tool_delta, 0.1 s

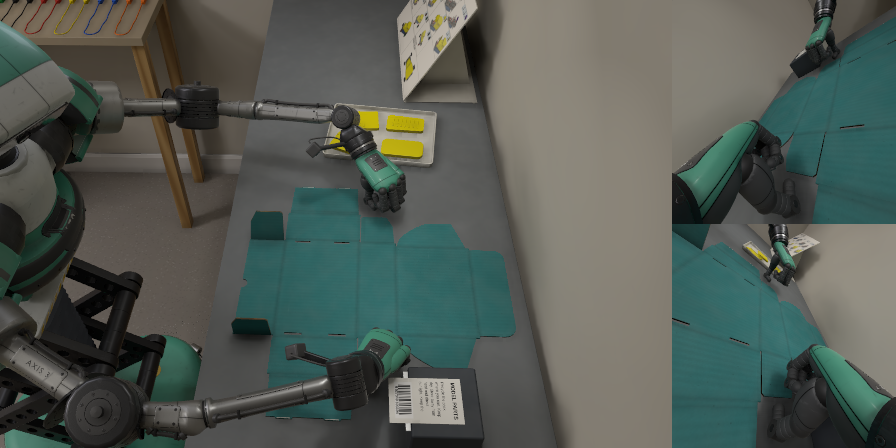R 67 969 552, 12 98 13, 45 -17 88, 9, tips 16 15 107, 20 35 72, 6 44 74, -10 40 66, -21 39 59. L 95 958 907, 18 95 -26, -55 31 78, 9, tips 16 -16 107, 20 -35 72, 6 -44 74, -10 -40 66, -22 -39 60. Base. Camera 973, -1 73 68, 100 1 0

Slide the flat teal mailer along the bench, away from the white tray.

R504497509i500500499m500500500r500500501l500500500 L503506509500500500501t500501501i500500500m501500501r499500500l500500500 B500500500
